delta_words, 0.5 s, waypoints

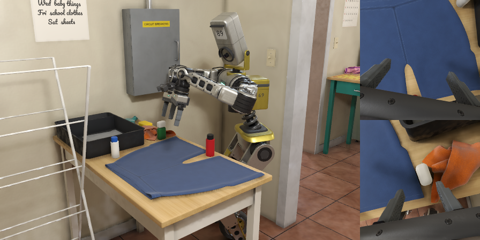R -76 497 1791, -27 94 -19, -56 1 83, 62. L -33 428 1476, -25 97 -6, -22 0 98, 110. Base. Camera 631, 0 28 96, 100 1 0

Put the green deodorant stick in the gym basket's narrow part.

R left 35 down 56 near 5 tipnear 1 ccw 3 tipleft 2 close 2 L right 0 B500500500
